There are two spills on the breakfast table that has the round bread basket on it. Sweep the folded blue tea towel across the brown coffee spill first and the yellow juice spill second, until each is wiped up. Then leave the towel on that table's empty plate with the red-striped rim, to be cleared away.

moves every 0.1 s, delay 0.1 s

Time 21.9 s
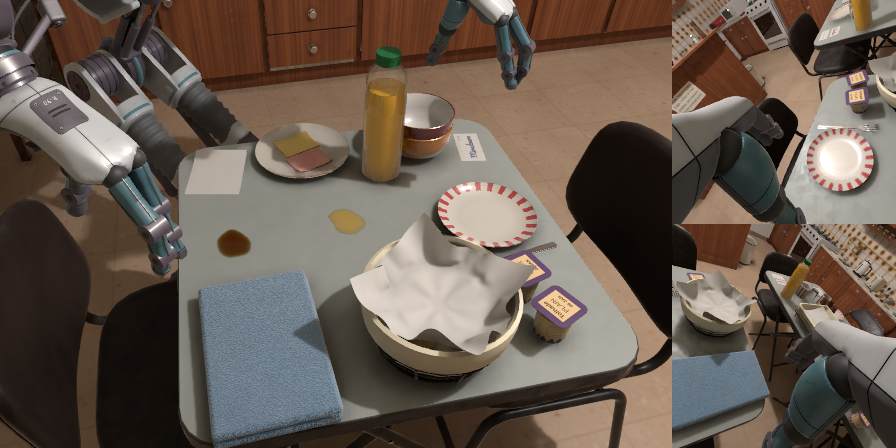C542 R441605364499600500585501448119t521486652i530630654m506630655e321529433 L558613472500600500414500552119t522514652i530370654m506370654e571588591

hold
Rt500498500i500503499m500501500
Rt500490496i500512494m500507496
Rt498481490i500521488m500516490
Rt500476484i500524483m500522484
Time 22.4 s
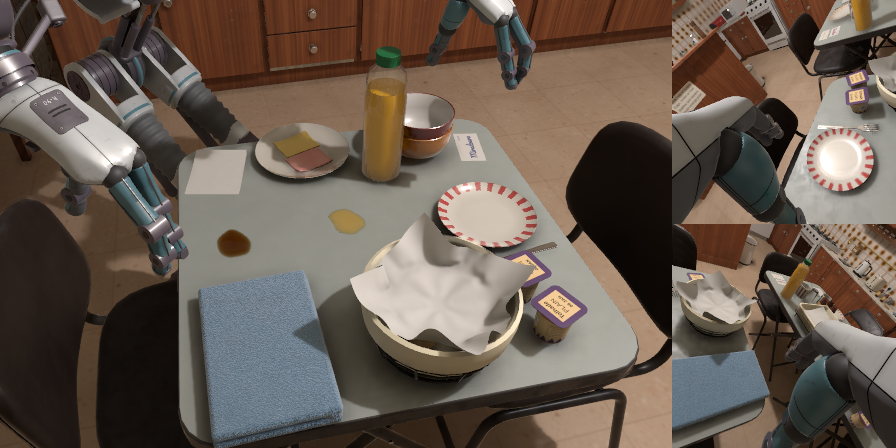C542 R441605364499600500585501448119t521483651i530633652m506632654e321529433 L558613472500600500414500552119t522514652i530370654m506370654e571588591

Rt502479483i500521482m500521482
Rt501488488i500513486
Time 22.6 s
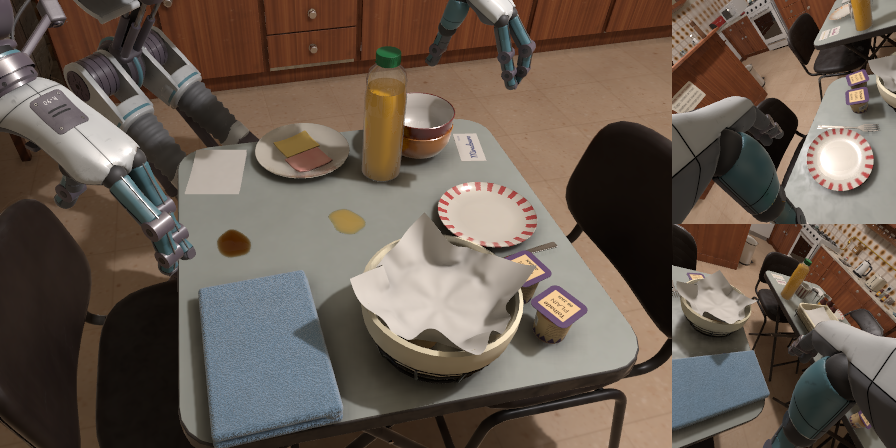C542 R441605364499600500585501448119t520468642i530648645m506646645e321529433 L558613472500600500414500552119t522514652i530370654m506370654e571588591

Rt498495494i500506492m500508493
Rt499498498
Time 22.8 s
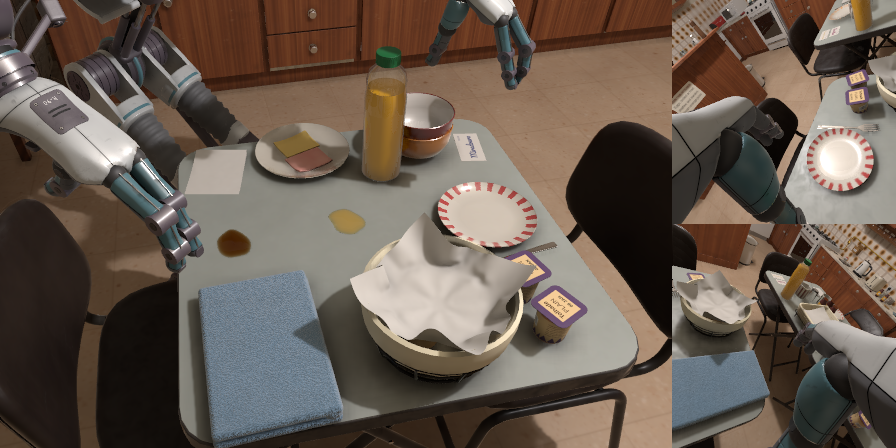C542 R441605364499600500585501448119t522457632i530658634m506657634e321529433 L558613472500600500414500552119t522514652i530370654m506370654e571588591

Rt500500499i500497501m500501500
R501503500500498500500t501504502i500493506m500496504 L500500504
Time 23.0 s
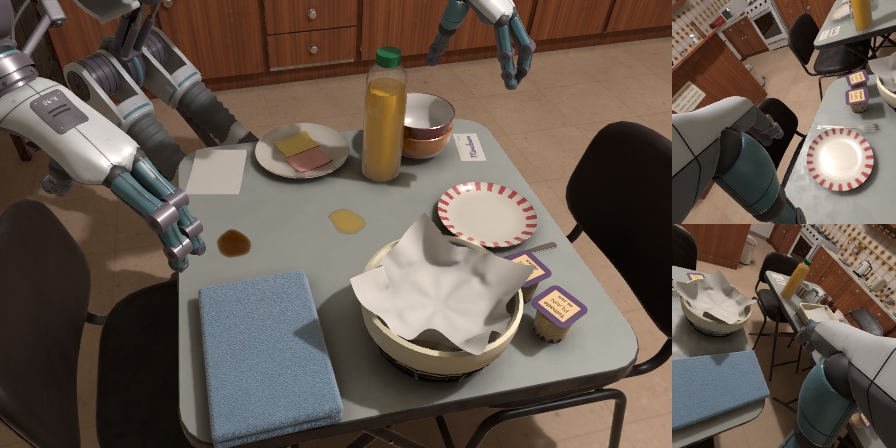C542 R441605364499600500585501448119t520456631i530660631m506660632e321529433 L558613472500600500414500552119t522514652i530370654m506370654e571588591

R502507501500496500500t501507507i500490509m500492507 L500500511
R504514501500493501500t500510509i500489510m500490509 L500500517
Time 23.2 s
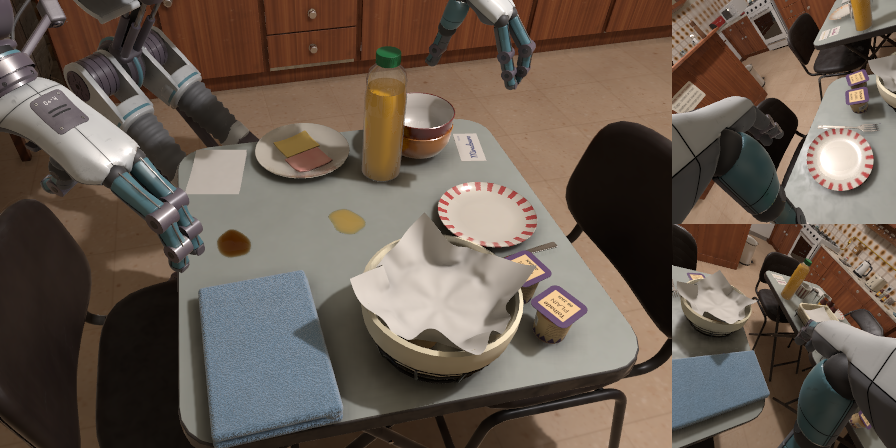C542 R441605364499600500586501448119t521457631i530657633m506659633e321530433 L558613472500600500414500552119t522514652i530370654m506370654e571588592

R506520502501489502500t500512509i500489509m500489509 L500500521
R509528502501485502500t500512508i500495504m500489509 L500500525
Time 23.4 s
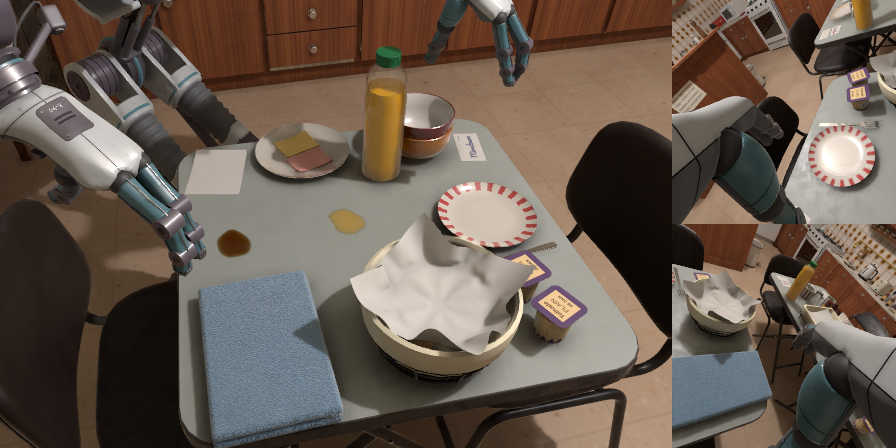C542 R441607364499600500588501452119t521463637i530650640m506653639e321532431 L558613475500600500414500552119t522514652i530370654m506370654e571589595

R511533502501483502500i500495504m500495504 L501500527
R513535503501482502500t500503503i500499501m500500499 L500500529e500499529
